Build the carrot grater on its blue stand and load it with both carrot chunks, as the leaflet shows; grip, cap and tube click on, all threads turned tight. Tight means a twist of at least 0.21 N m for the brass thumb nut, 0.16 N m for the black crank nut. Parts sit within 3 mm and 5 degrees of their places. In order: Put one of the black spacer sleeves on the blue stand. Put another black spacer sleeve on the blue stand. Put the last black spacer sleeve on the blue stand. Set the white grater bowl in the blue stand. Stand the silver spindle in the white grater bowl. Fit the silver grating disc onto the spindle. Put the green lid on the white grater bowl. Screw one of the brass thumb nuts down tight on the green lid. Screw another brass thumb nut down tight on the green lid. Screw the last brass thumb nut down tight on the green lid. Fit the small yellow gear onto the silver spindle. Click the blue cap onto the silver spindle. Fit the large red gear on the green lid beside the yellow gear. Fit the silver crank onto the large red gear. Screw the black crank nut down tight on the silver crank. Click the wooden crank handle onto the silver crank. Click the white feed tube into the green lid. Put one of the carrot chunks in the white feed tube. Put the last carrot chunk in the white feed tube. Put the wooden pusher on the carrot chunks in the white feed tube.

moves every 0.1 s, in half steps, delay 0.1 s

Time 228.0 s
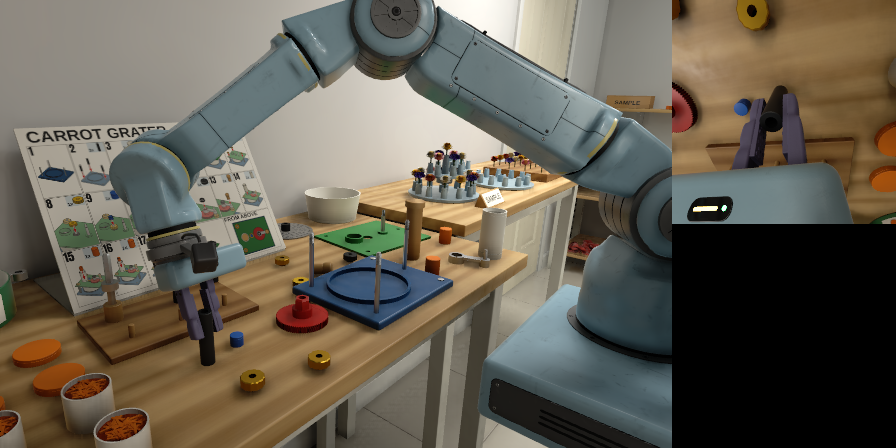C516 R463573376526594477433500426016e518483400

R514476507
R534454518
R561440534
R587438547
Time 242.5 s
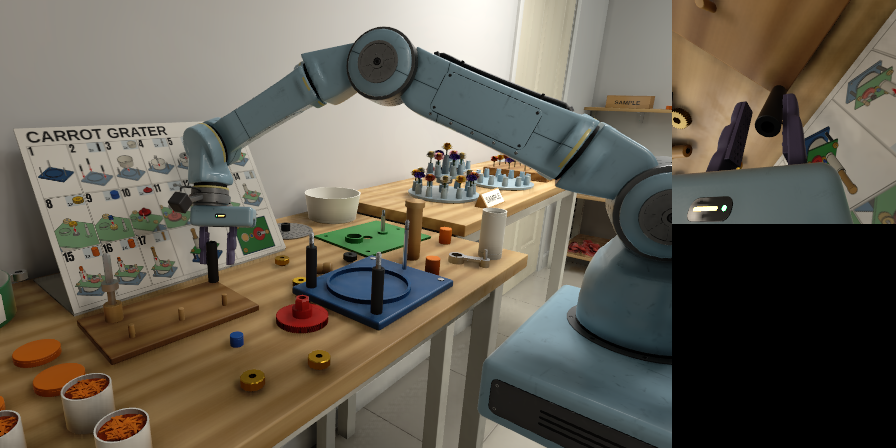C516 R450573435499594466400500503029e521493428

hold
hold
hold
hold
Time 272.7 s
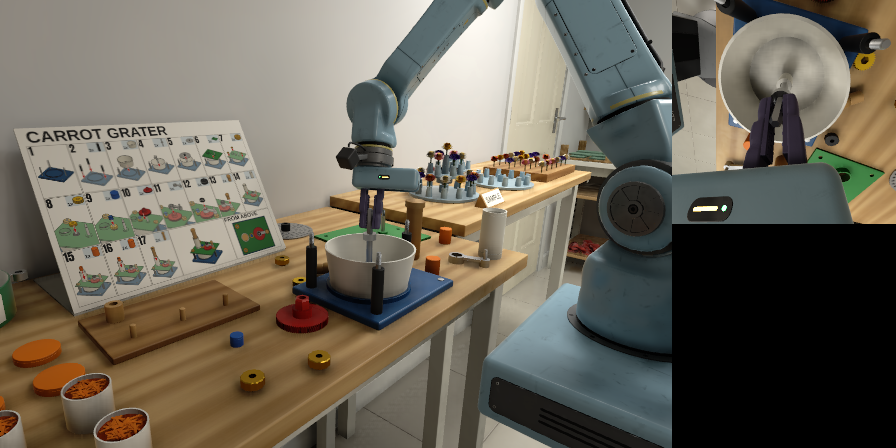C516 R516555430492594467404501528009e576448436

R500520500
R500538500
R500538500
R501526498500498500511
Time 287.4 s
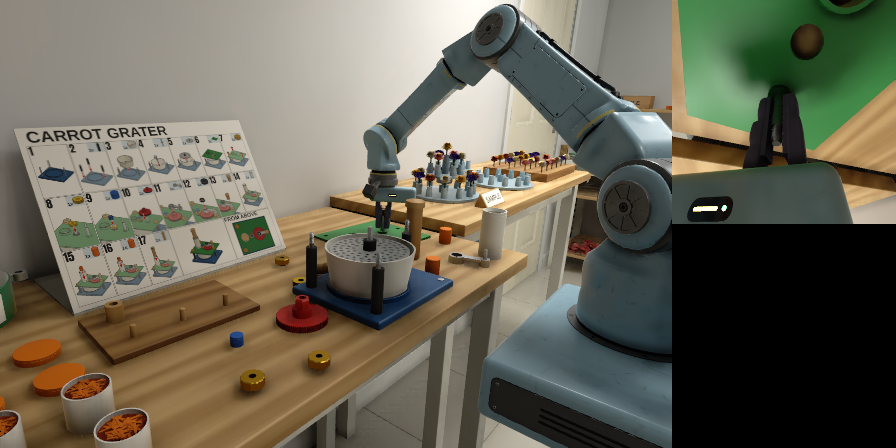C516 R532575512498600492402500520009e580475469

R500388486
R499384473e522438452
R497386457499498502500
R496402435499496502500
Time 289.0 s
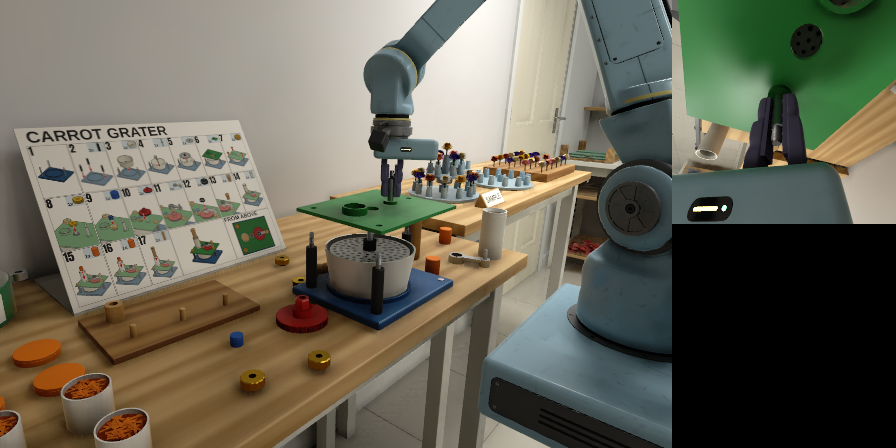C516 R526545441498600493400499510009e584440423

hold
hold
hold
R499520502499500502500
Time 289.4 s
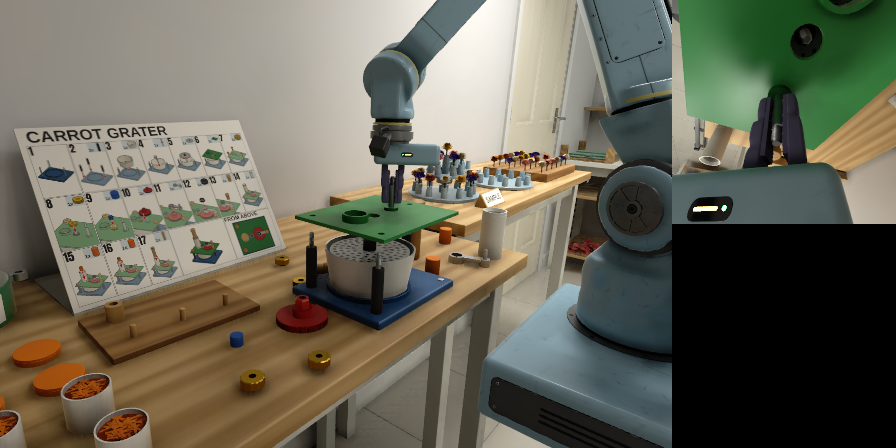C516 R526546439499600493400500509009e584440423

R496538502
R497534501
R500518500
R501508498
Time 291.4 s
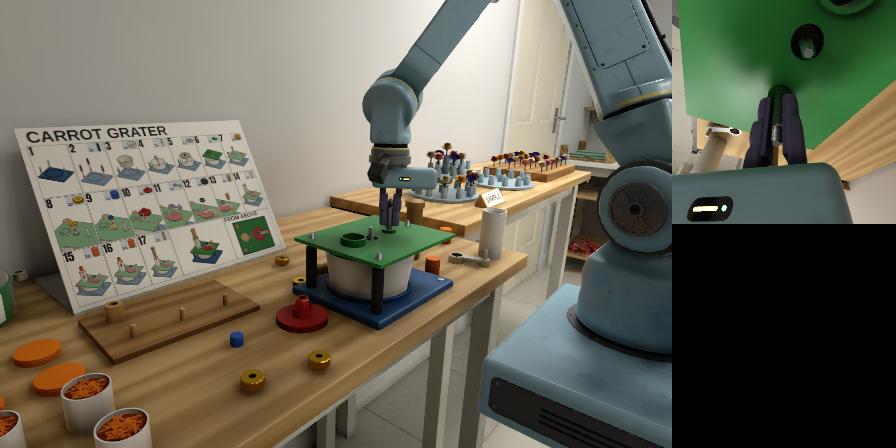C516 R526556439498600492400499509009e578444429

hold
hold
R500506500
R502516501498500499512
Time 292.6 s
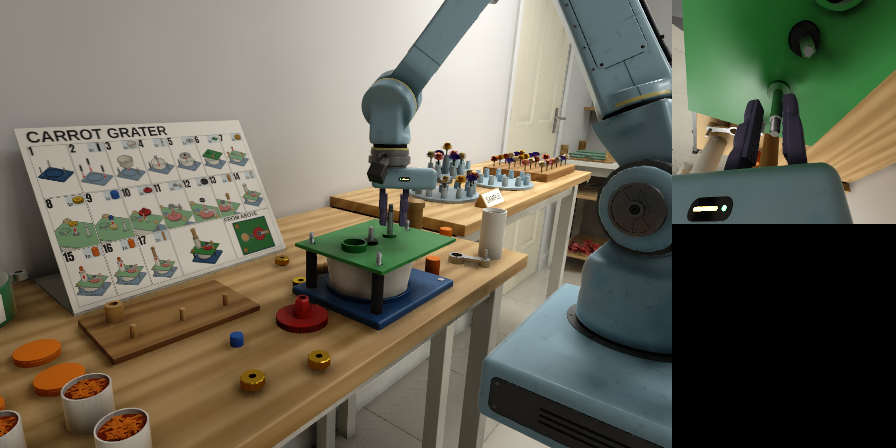C516 R525553440499600492400500509021e580443428

R496438507
R479452513502496501500
R457468517502494501500
R449486519501494498500
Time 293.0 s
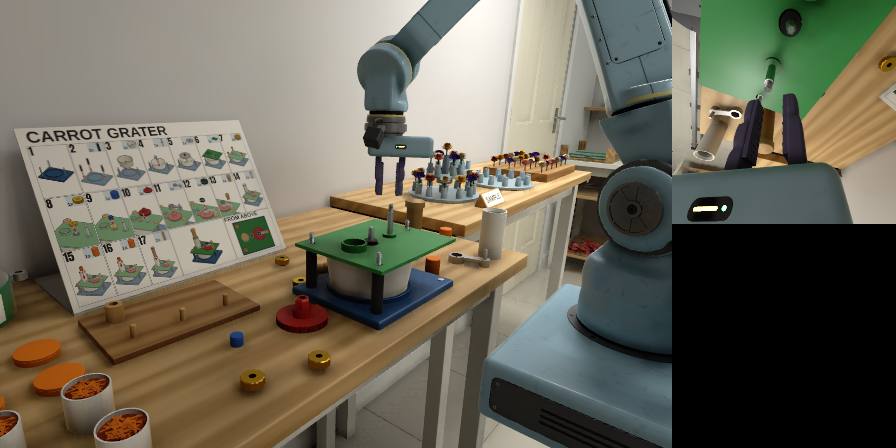C516 R521542442499600492400499507021e583441425

R445500521503492499522
R430518525504490501500
R417536531504490501500
R408554532504488501500
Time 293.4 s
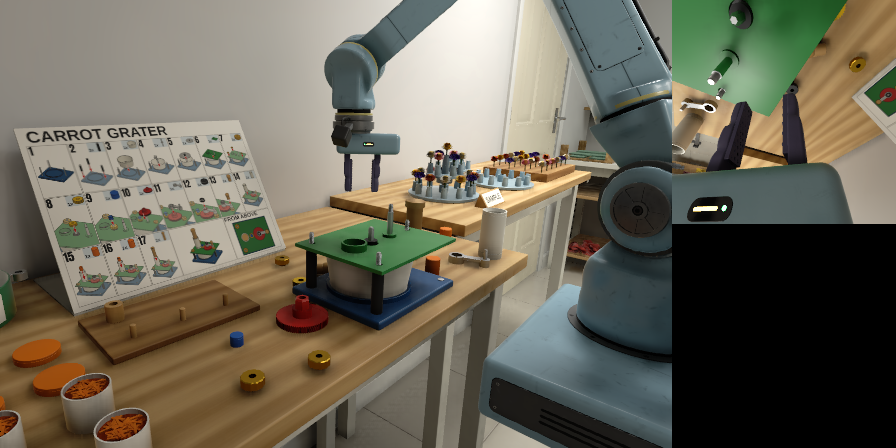C516 R506545448499600495400499500043e571448433

R409564531504488501500
R409572531504488501500e417576545
R414574531504490501500e423578540
R419572530504490501500
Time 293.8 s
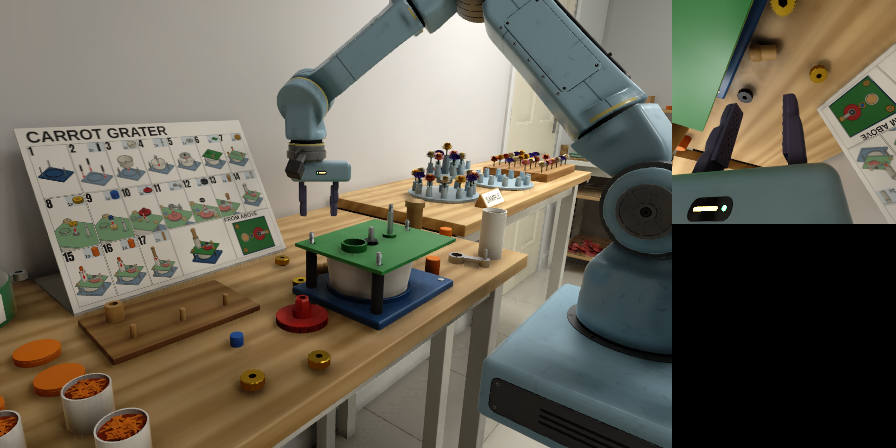C516 R487560455500600497400500491043e553464443

R424568526504490501500
R441554520503492502500
R459536514502494501500
R480516508
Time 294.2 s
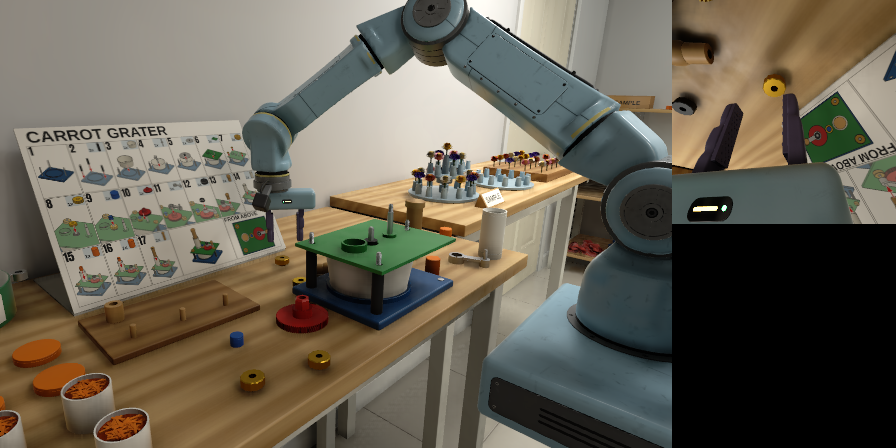C516 R474571460500600499401500485043e541478445

R491506503
hold
hold
R508526506502500501500
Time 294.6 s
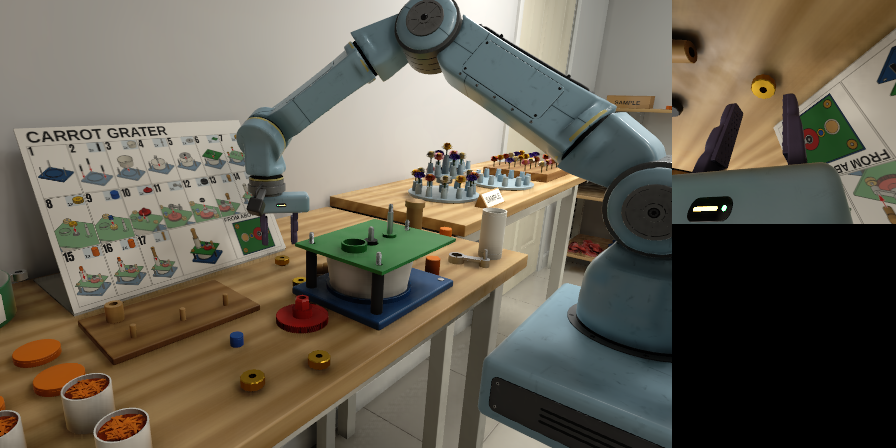C516 R472572460500600499401500485043e540479445

R515550513
R514554512
R507538504
R503520499
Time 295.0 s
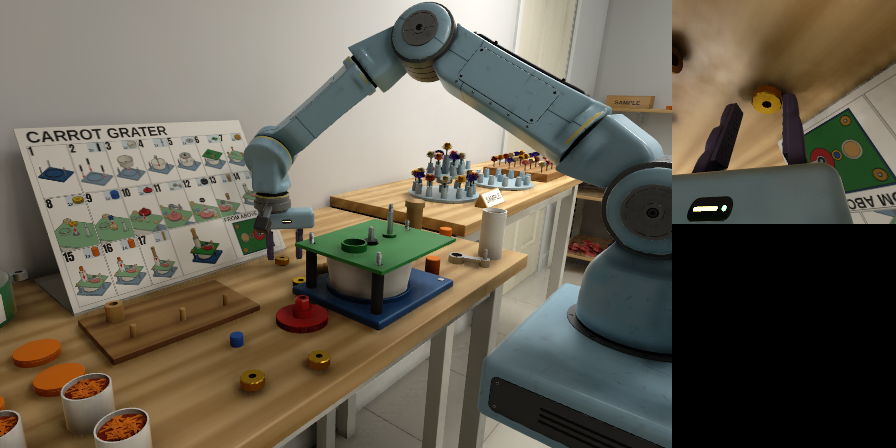C516 R475582462500600500401500485043e539483448

R500508500499500502500
hold
R500498500500500500476
R500498500
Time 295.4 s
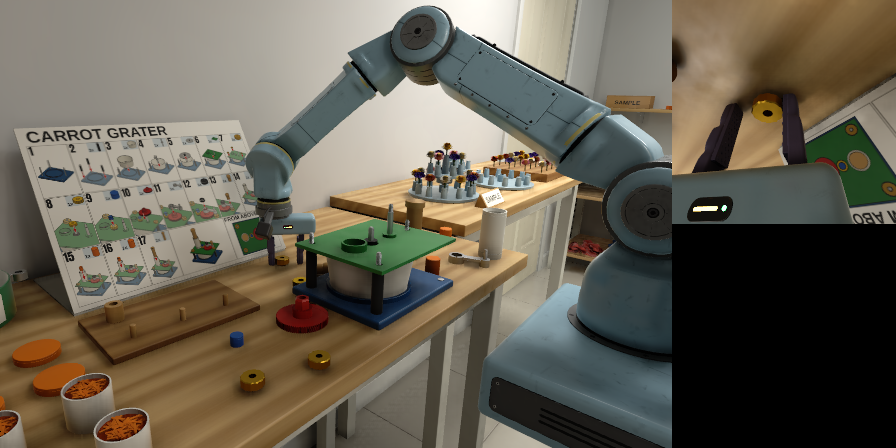C516 R475583462499600500401499485041e539484448

hold
R502500501
hold
hold
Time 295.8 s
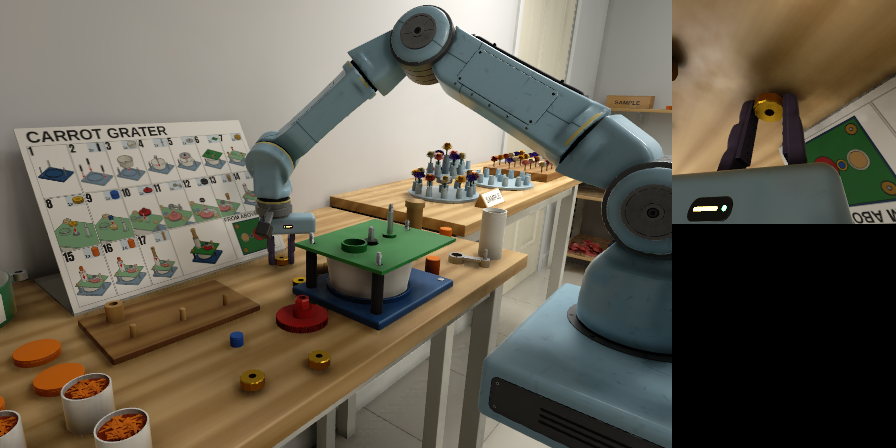C516 R475583462499600500401499485025e539483448

hold
R500500500500500500492
hold
hold
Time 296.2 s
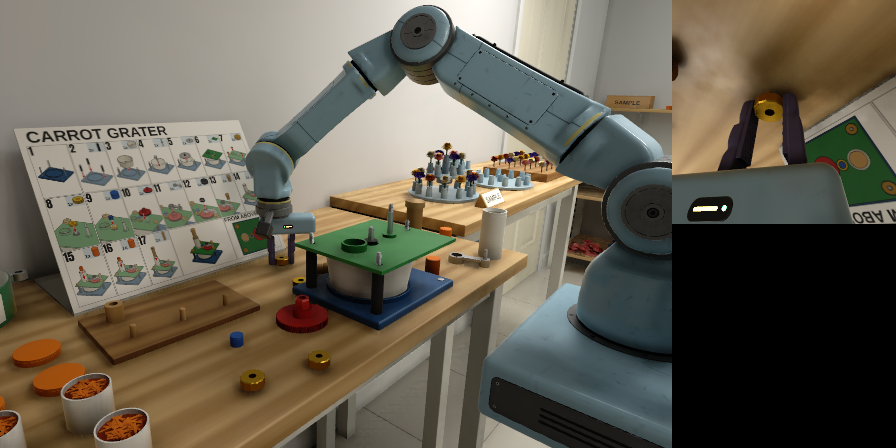C516 R475583462499600500401499485025e539483448

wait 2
R508474498500502500500
R517446497e529460496
R531430494500504500500e541448494
R542434492500504500500
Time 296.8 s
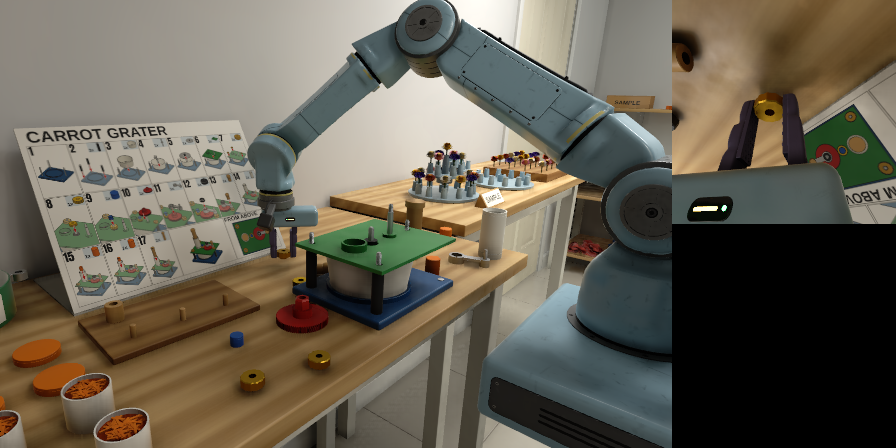C516 R478575462499600500401499486025e544476447

R561430488500506500500
R582426485500508500500
R597434481498510499500
R606444479498512499500
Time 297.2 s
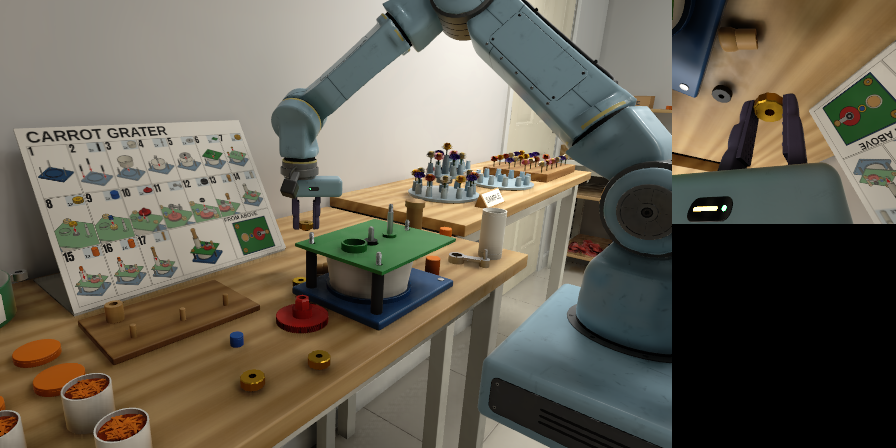C516 R492560459498600501400498491025e559460442

R614456478500514500500
R618468478500512500500e588438463
R617486477498512499500
R610502480498512499500
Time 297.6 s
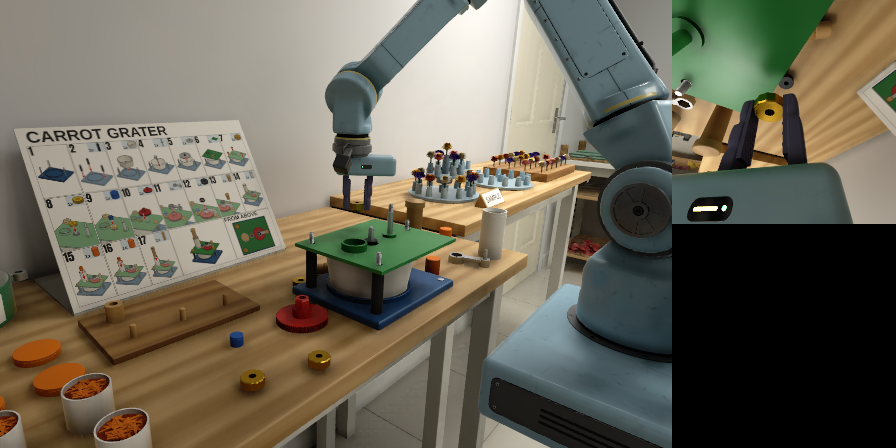C516 R517552454498600501400498500025e578446433

R586514483500510500500
R558516489500506500500
R527512496
R508504498
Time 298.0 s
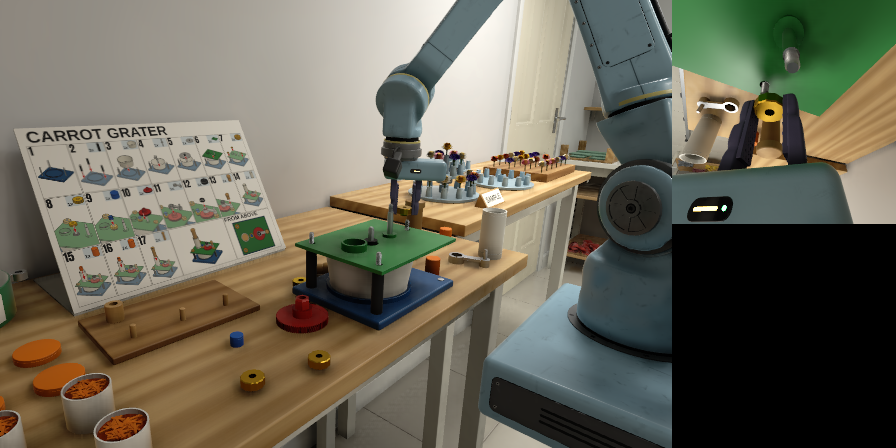C516 R533554450498600500400498507025e584442429

hold
hold
R497504501499500497500
R496508499499500494500
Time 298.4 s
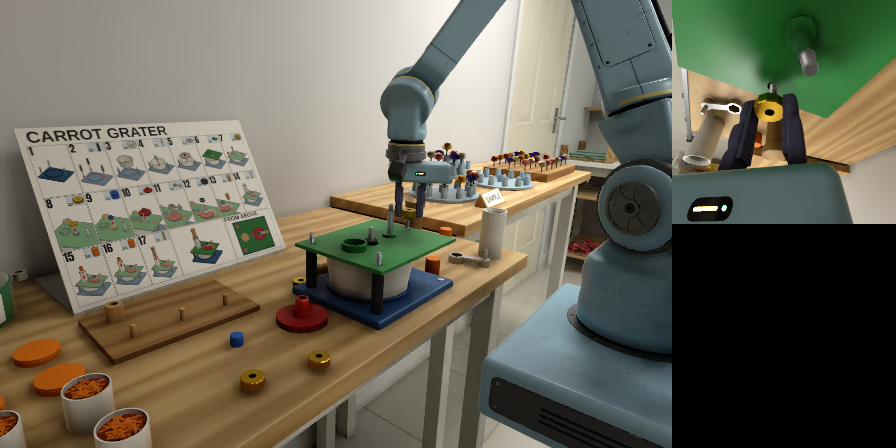C516 R534555450499600500400499506025e583443429

R496510499
R500510500
hold
R500504500
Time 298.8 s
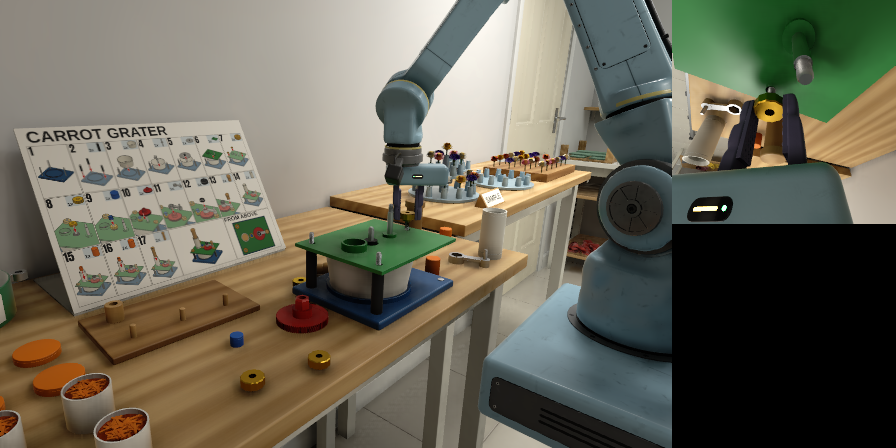C516 R533557450501600500400501506025e582444431

hold
hold
R500512500
R500520500502506501500
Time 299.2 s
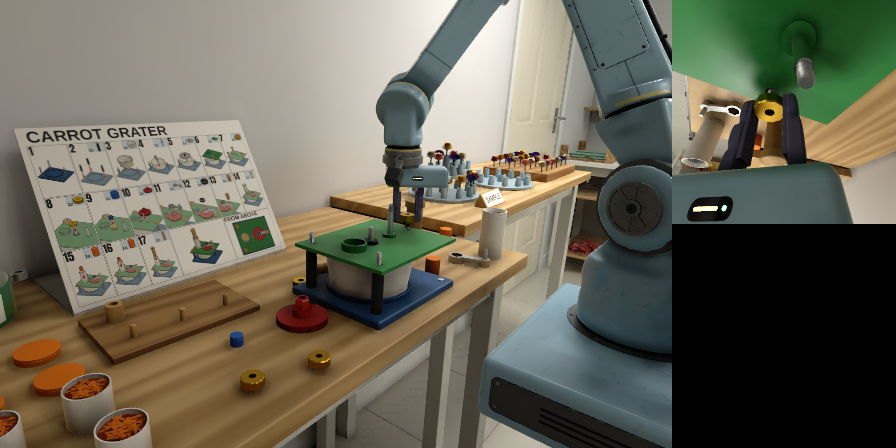C516 R533558450501600500400501507025e581444431

R501516503502530501500
R501504506500558500500
R503502507500582500500
R504502508500598500500e490498486
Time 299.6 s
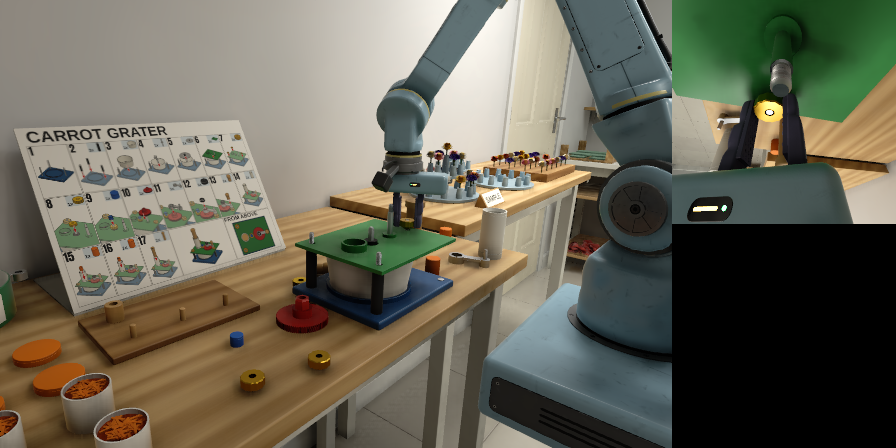C516 R534560451501600500410501544025e578444429

R507502507500606500500e492498487
R508502506502606501500
R509502504501608503500
R511500502501608503500
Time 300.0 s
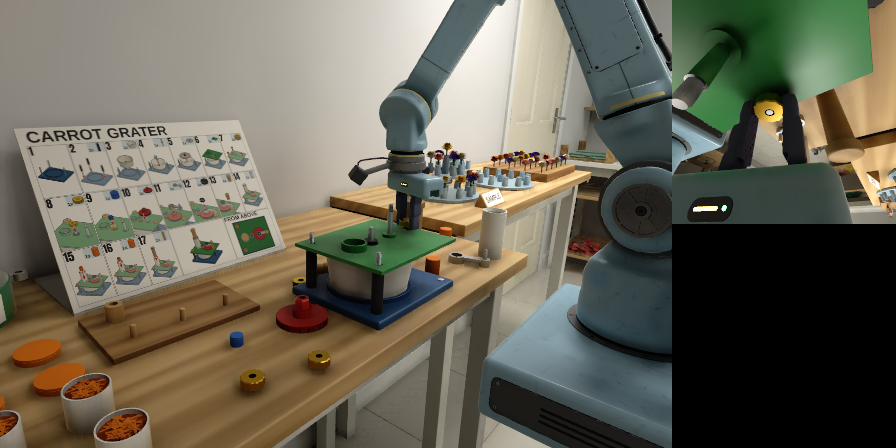C516 R536560453500600499468501595025e576443426

R510500499500608500500
R508500498500606500500
R509500497502608501500
R508500496502600501500
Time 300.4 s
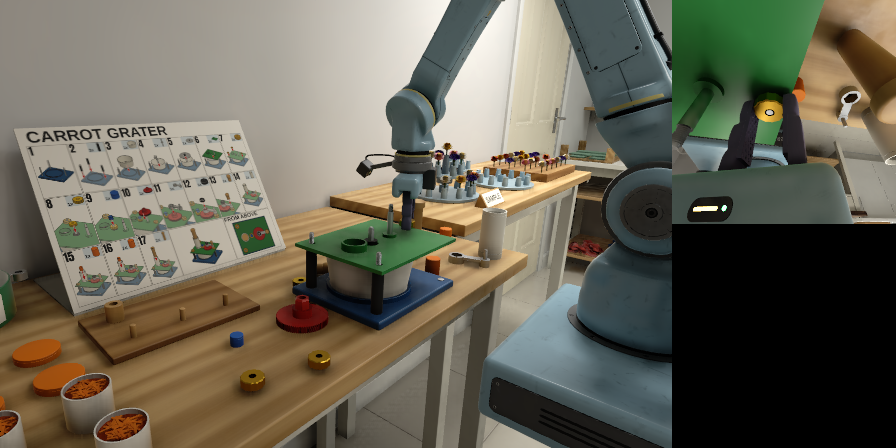C516 R538560452500600499546501589025e573442420

R506500494499582502500
R503500495499560502500
R502500497502548501500
R501500496502546501500
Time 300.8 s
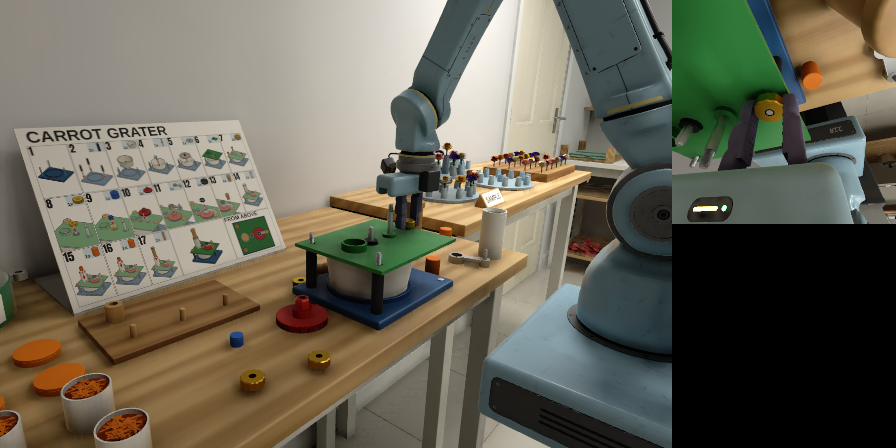C516 R539560451499600500584501554025e568442413

R501498496499546502500
R501498496499548502500
R499498497502540501500
R498498499502520501500
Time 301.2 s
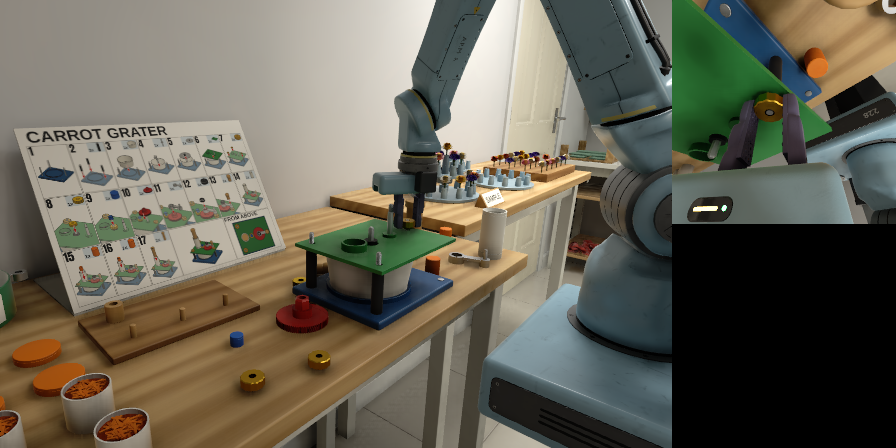C516 R540560450499600500597501524025e559444403

hold
hold
R501498503500500500512e498500496
R502498504500494500500e493502493
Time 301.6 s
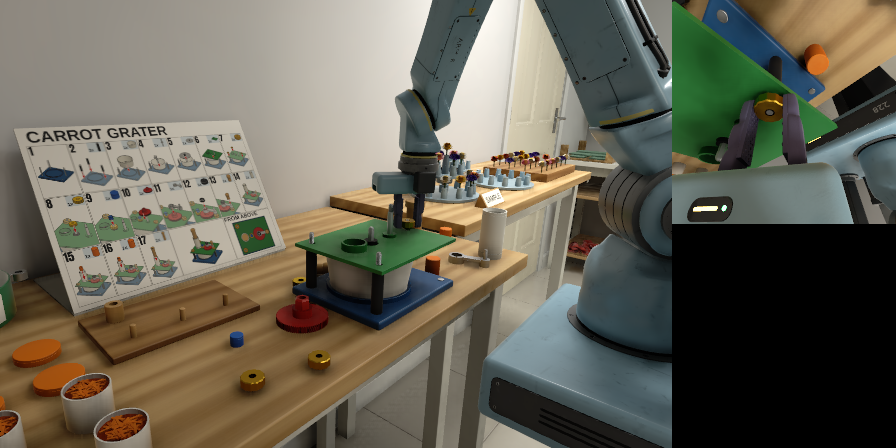C516 R540560450500600500598500521025e558445402

R503498507502470501500e493504493
R502500508500442500500
R498500511501414498500
R493500514501398498500
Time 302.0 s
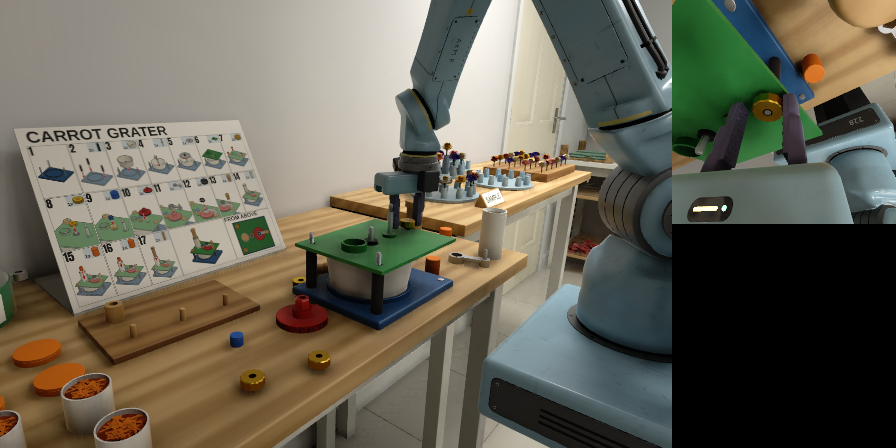C516 R540560452500600500582500557037e558445403

R489500512500388500500
R487502508500388500500
R485500504500390500500
R483500500501390498500
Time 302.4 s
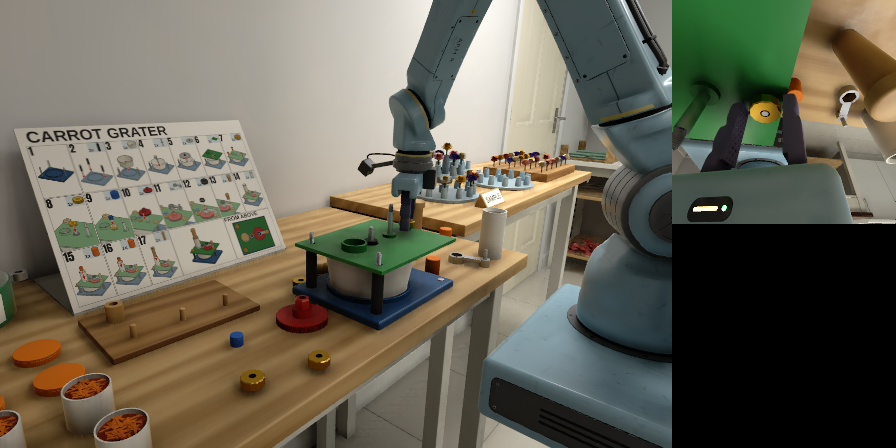C516 R537560454499600500511500599037e563444410

R484500499501390498500
R484500494500388500500
R487500491498390499500
R489500488501390498500
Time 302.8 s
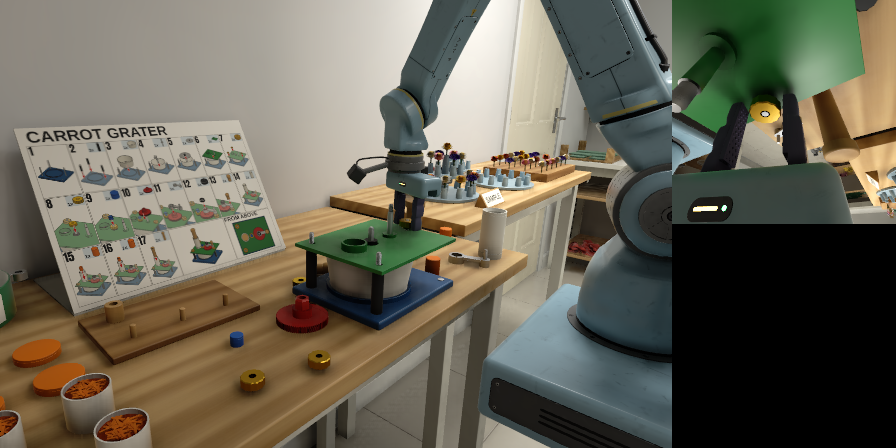C516 R534560453500600500434500575037e566444414

R492500487501388498500
R496500485500388500500
R498500484498390499500
R501500484500390500500
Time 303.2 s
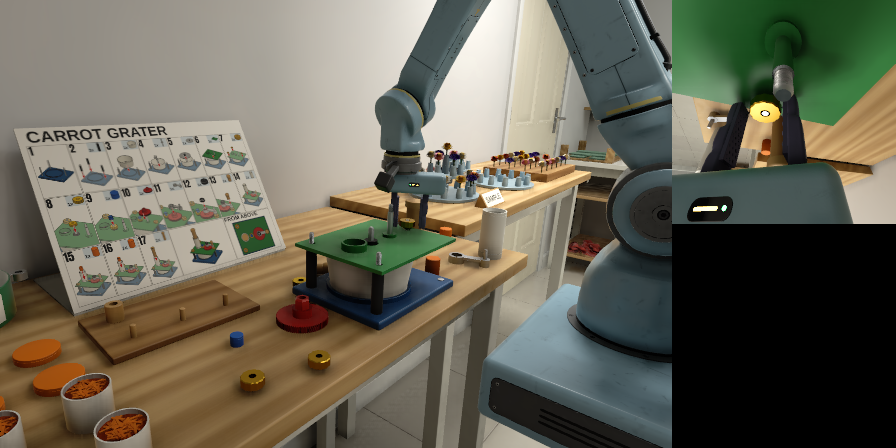C516 R532560450500600500400500500037e570443418

R503500485500390500500
R507500486501390498500
R509502487501388498500
R512502489500388500500
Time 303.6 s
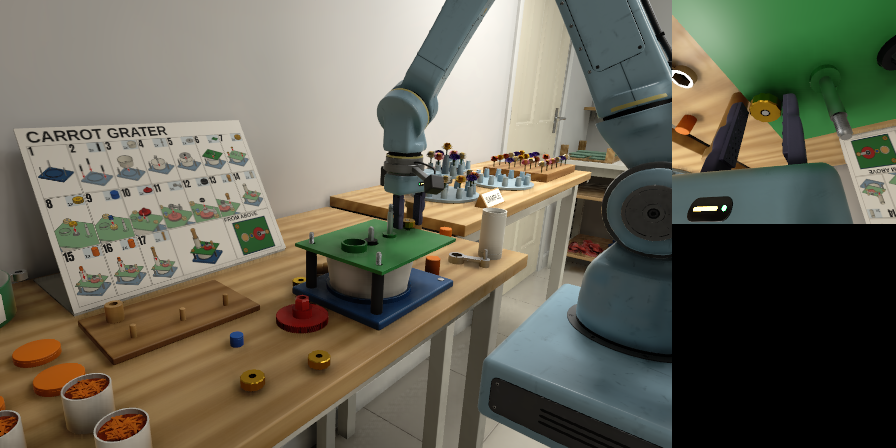C516 R533560446500600501433500425037e574442421

R514500493500390500500
R518500495500388500500
R516500498500390500500
R515500503501390498500
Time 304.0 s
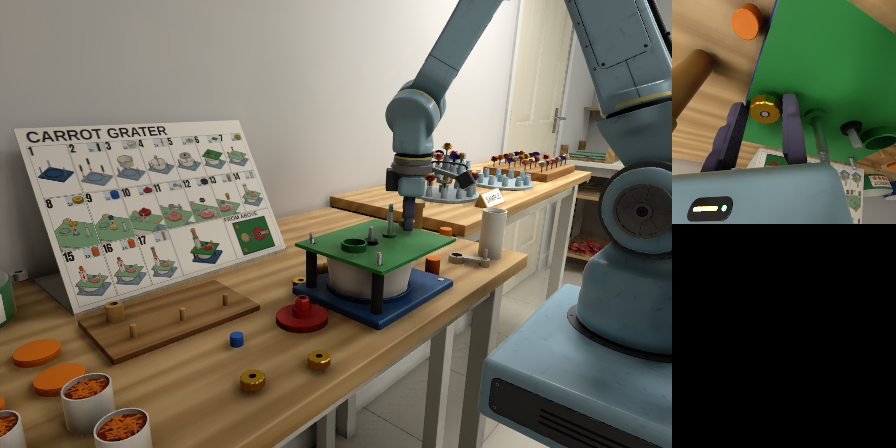C516 R537560445499600500511500401037e579442424

R516500506501388498500
R513500509498392499500
R508502510498414499500
R502502508500442500482
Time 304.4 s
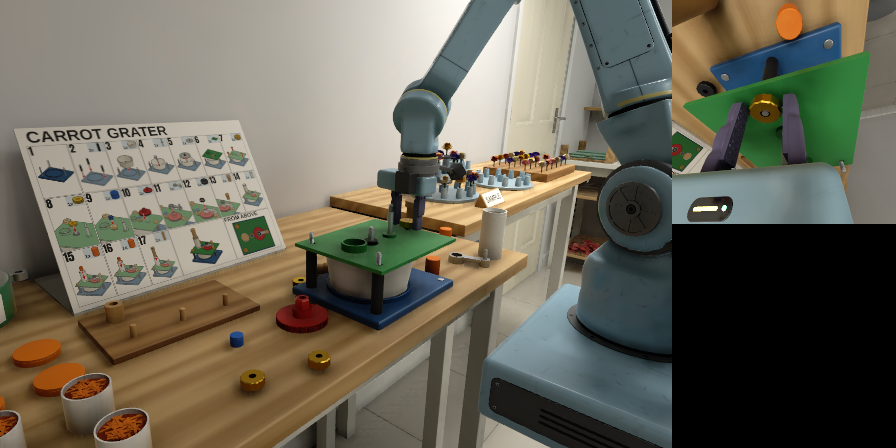C516 R539560447500600500577500436037e584443430

R498500506500468500500e509504516
R498500503500496500500
R498500499500530500500
R496500495500560500500
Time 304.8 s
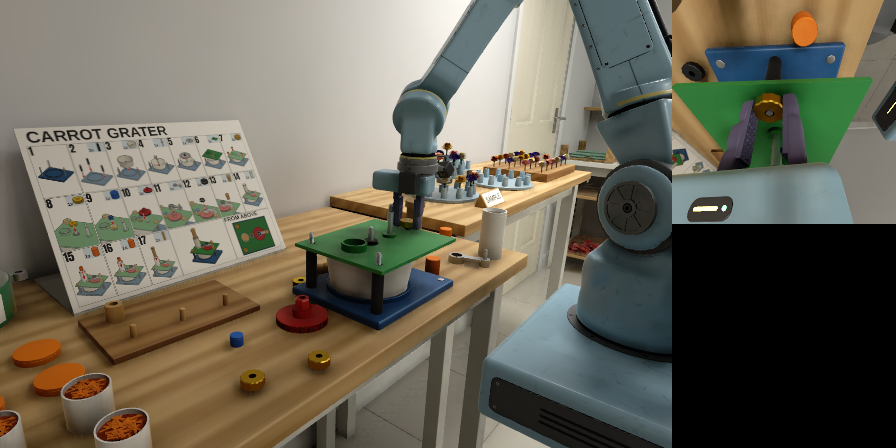C516 R539560448500600500580500440025e584443431

R494500494500584500500
R492500494500602500492
R489500495500610500500
R489500498502610501500
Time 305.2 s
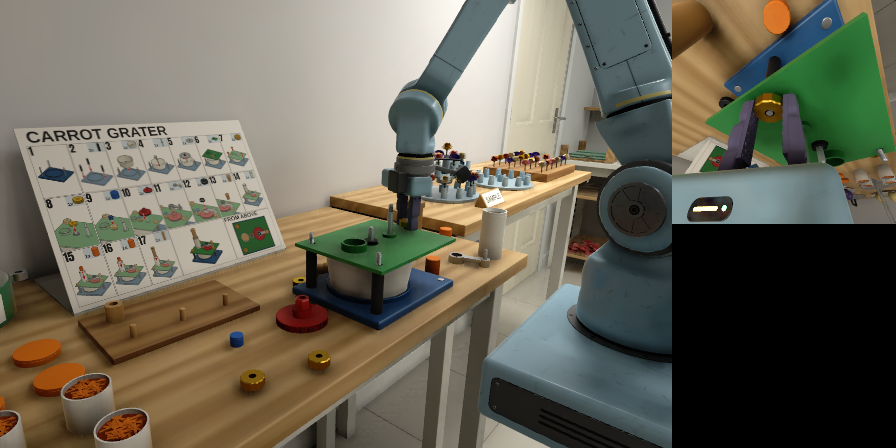C516 R537560447500600500521500402025e580442426

R488500499502610501500
R489500502502610501500
R489500505502612501500
R491500506502610501500
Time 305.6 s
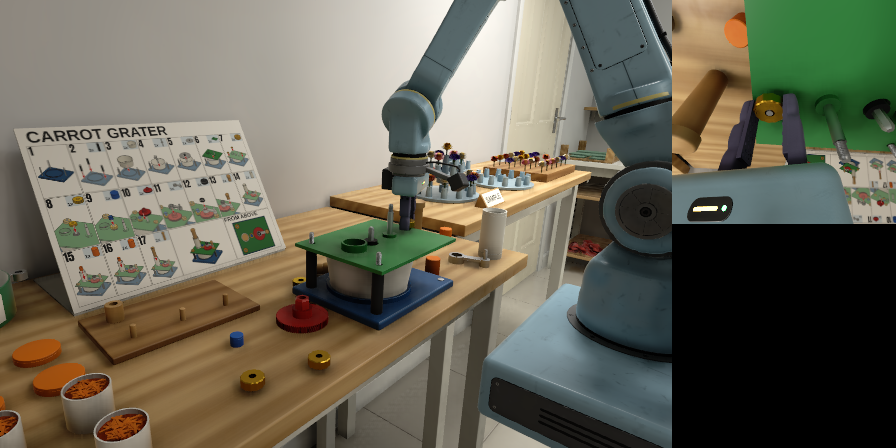C516 R534560447500600500442500419025e575442422

R492500509502608501500
R493498510500608500500
R495498511499610502500
R498498511501610503500
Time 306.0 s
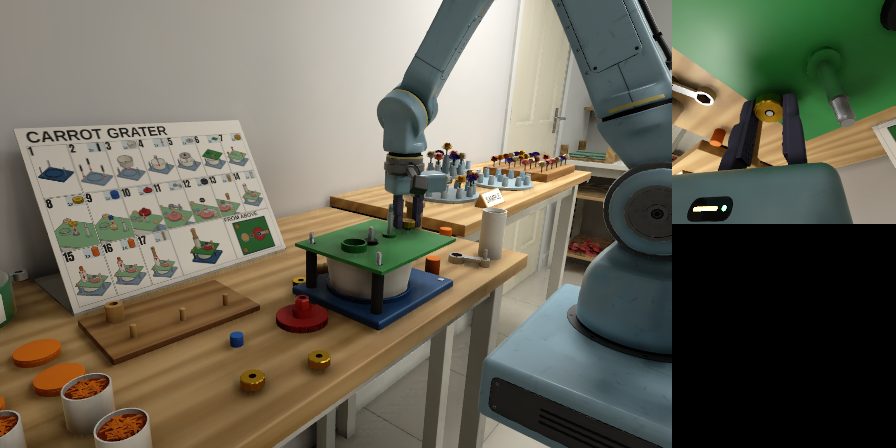C516 R533560449500600500401500488025e570443418

R501498510502608501500
R502498511500610500500
R505498511499610502500
R506498509501610503500
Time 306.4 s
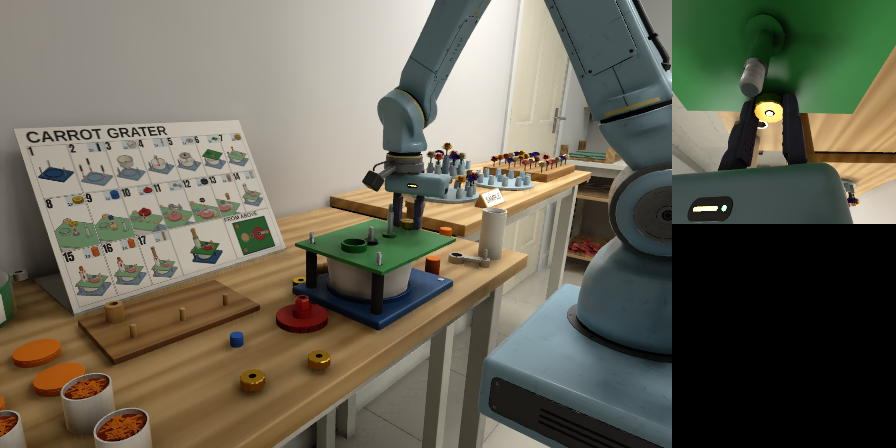C516 R534560452500600500424500564025e566443414

R507498507502608501500
R508498506501610503500
R511498502501612503500e490500483
R510498499502610501500
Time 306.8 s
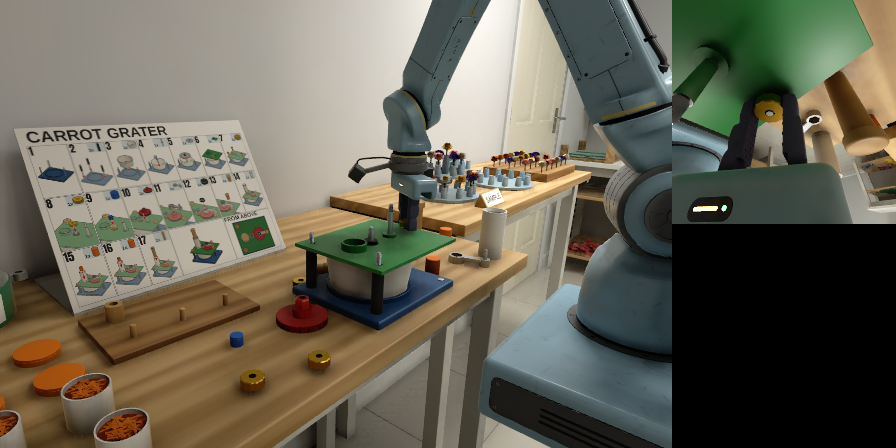C516 R536560453500600500495500600025e562444410

R510498499501608503500
R509498497501610503500
R509498494500610500500
R507498493500608500500
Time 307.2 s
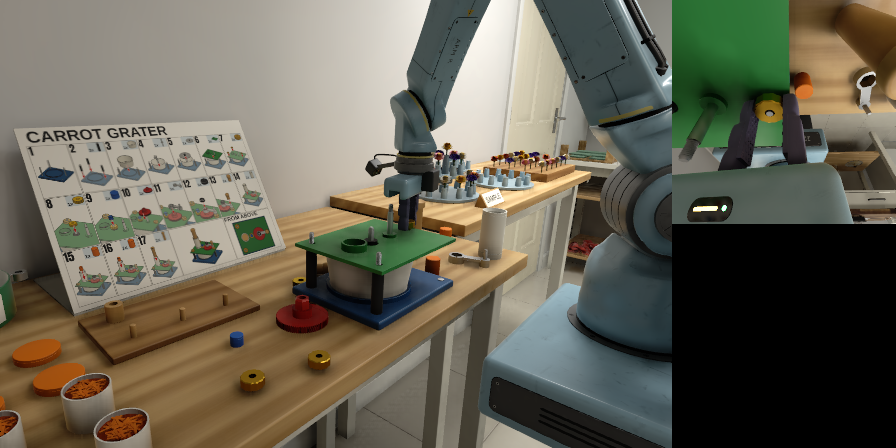C516 R539560452500600500570500571025e558445404

R504498493500584500500e476510464
R502498497502560501500e471514464
R501498498502532501500
hold
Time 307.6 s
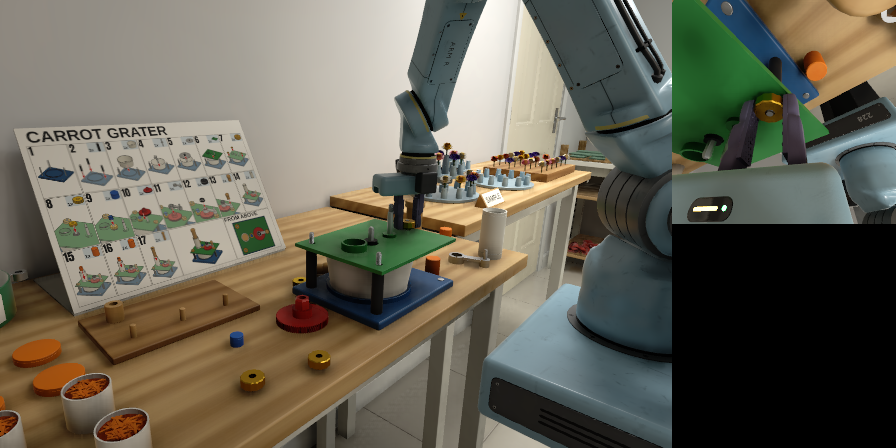C516 R539560451500600500595500531025e553448397

hold
R501498503500498500512e496502495
R502498504500494500500e493504493
R503498507500470500500e501500503
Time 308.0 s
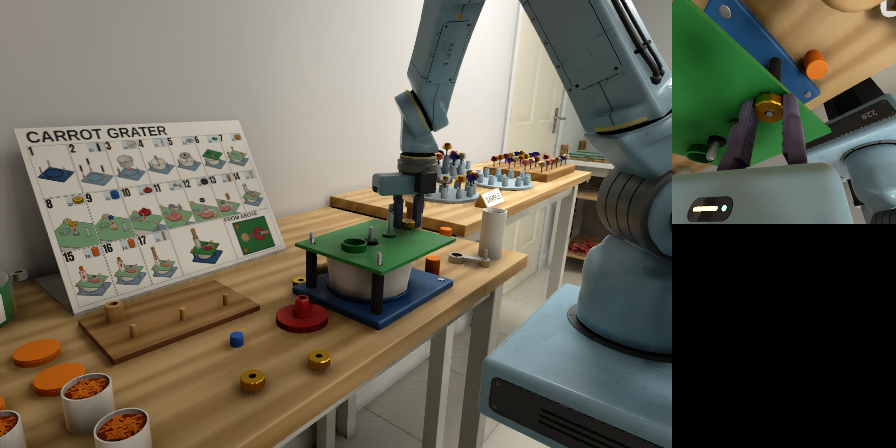C516 R540560451500600500595500532035e552448396

R502500508500442500500
R496500509500414500500
R491500510500398500500
R487500508500388500500
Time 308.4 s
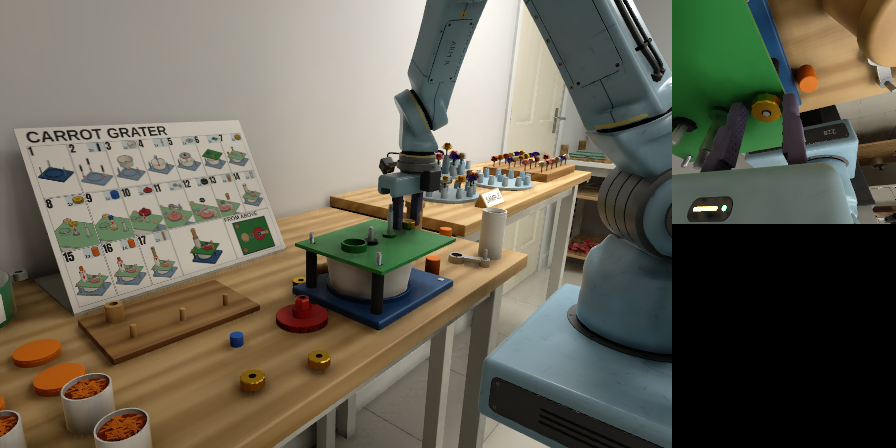C516 R539560453500600500561500579037e556446402

R486500507500386500500
R485500504501386498500
R483500500501390498500
R483500496500390500500
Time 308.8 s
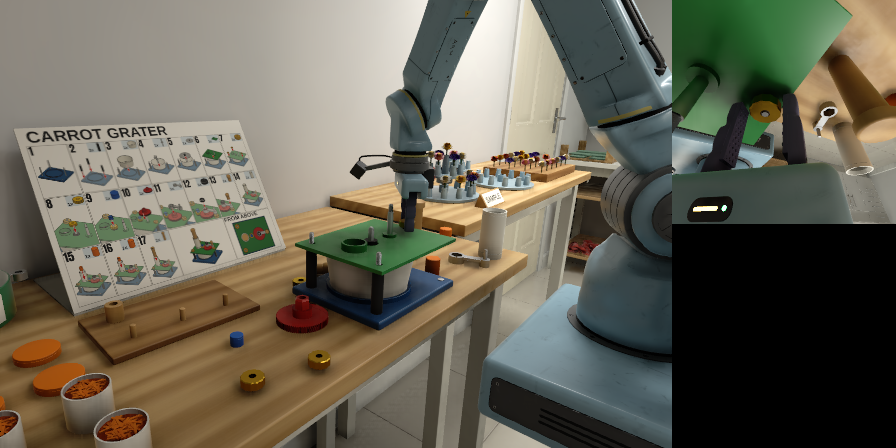C516 R535560454500600501481499598037e560445408

R486500493500388500500
R490500491501390498500
R490500486499390497500
R493500486498390499500
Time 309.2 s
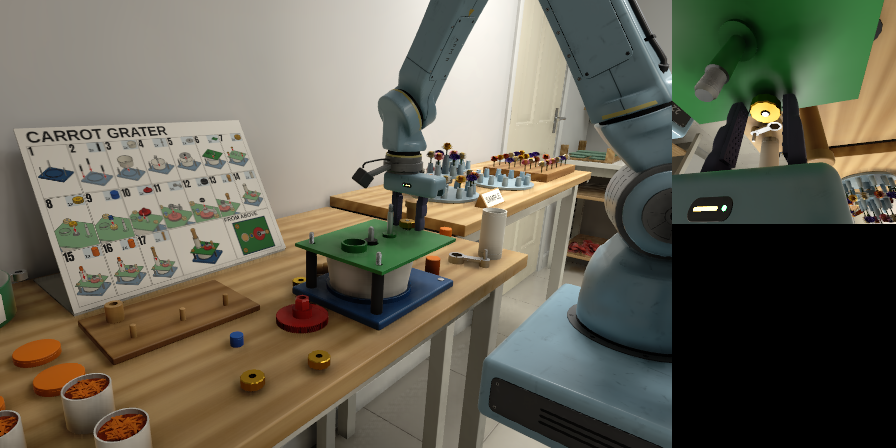C516 R533560452500600501414500551037e564444413

R496502485500388500500
R498502484500388500500
R501500484501388498500
R506500484501390498500
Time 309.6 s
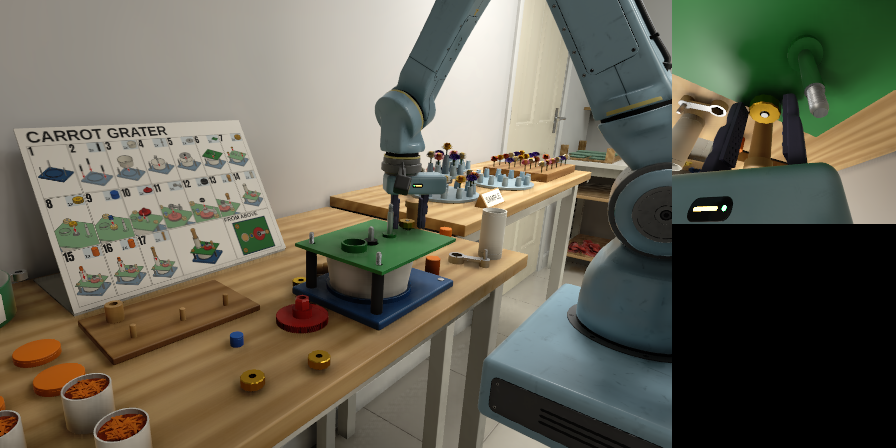C516 R532560448500600500405500470037e569443416

R510500485500388500500
R512500489500390500500
R513500492500390500500
R514500493501388498500
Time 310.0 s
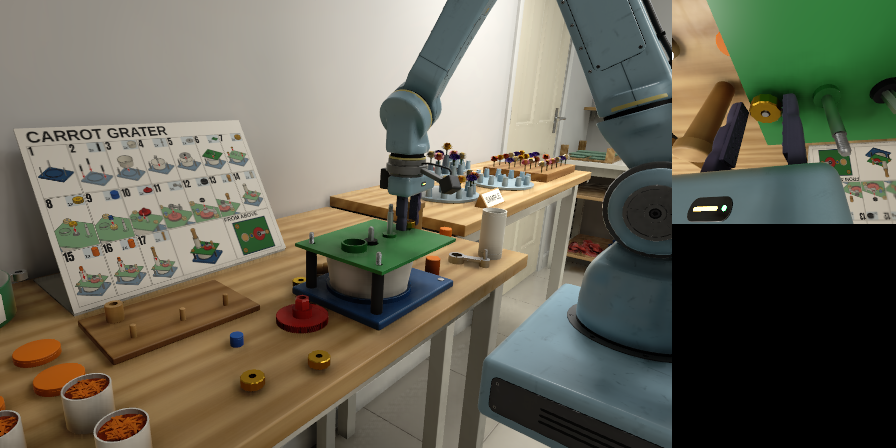C516 R534560446499600500459500409037e574442420

R517500497501388498500
R516500501498388499500
R517500504498388499500
R516500508500390500500
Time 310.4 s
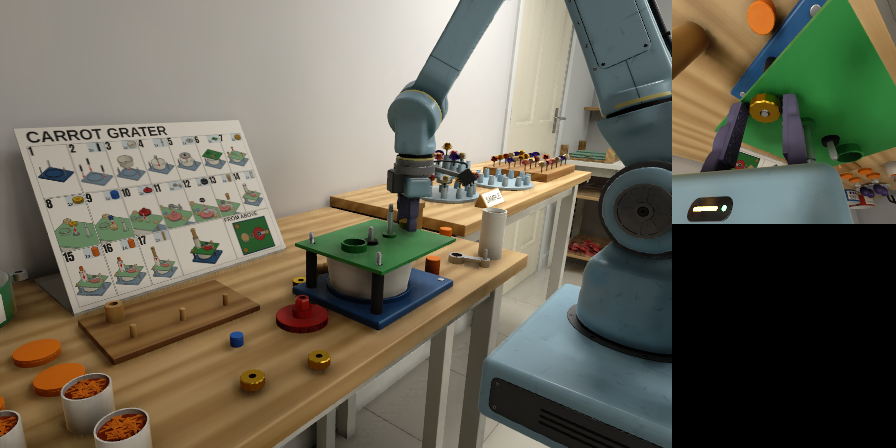C516 R538560446500600500541500409037e579442424

R513500509500392500500
R507502512500414500500
R499502509500440500482
R497500505500468500500
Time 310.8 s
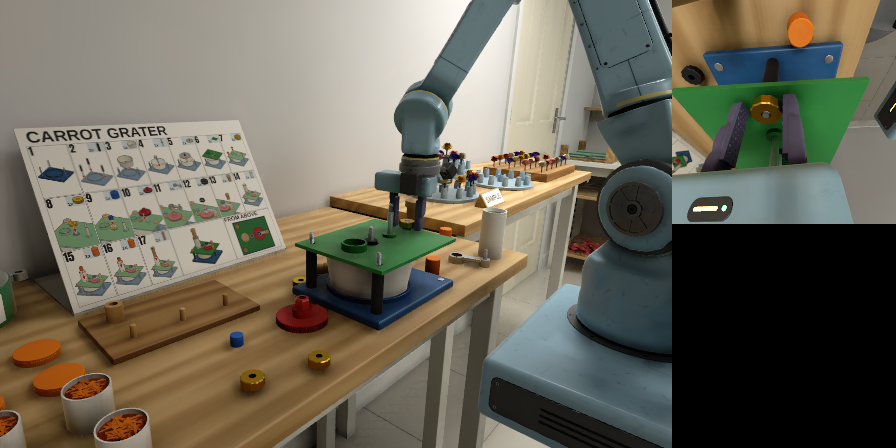C516 R540560448500600500588500453034e583443429

R498500503500496500500
R498500499500530500500
R496500495500560500500
R494500494500586500500
